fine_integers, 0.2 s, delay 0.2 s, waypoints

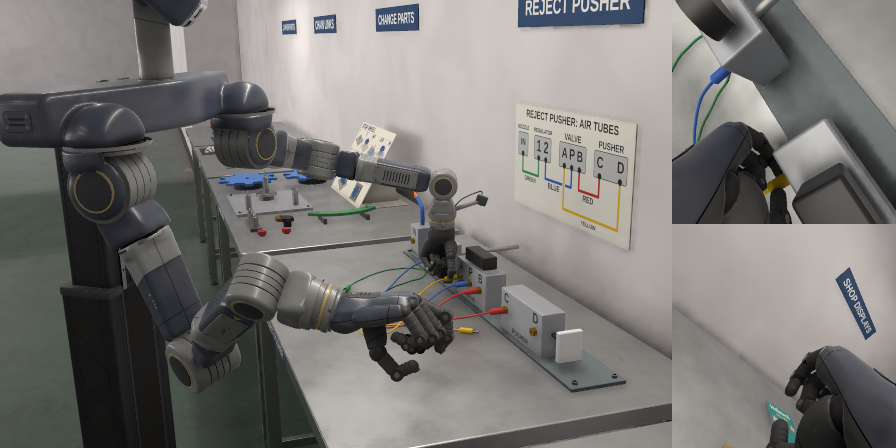R 592 -280 228, 61 0 -79, 75 31 58, 14, tips 17 26 106, 17 67 107, 6 44 75, -10 40 66, -22 39 59. L 431 531 45, 34 -47 -82, 51 -64 57, 1, tips 11 -36 104, 18 -60 108, 6 -45 62, -10 -43 56, -22 -41 51. Base. Camera 803 -1097 631, -36 90 -25, 93 37 -4
59158,-28004,22752,14990,20756,5184,1420,1677,2631,10645,1721,6749,10735,621,4352,7450,-998,4014,6625,-2170,3898,5926,43123,53071,4493,24051,8339,2305,145,1079,-3639,10408,1793,-6042,10844,622,-4526,6248,-1000,-4313,5569,-2166,-4139,5122,0,0,0

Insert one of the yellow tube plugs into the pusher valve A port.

59007,-28110,22813,15094,20773,5232,1418,1688,2649,10584,1672,6754,10733,614,4371,7399,-970,4035,6604,-2143,3894,5961,41176,51803,4442,24076,8257,2273,341,1006,-3588,10342,1778,-6039,10747,624,-4431,6312,-1032,-4258,5566,-2124,-4138,5127,-12,-33,9
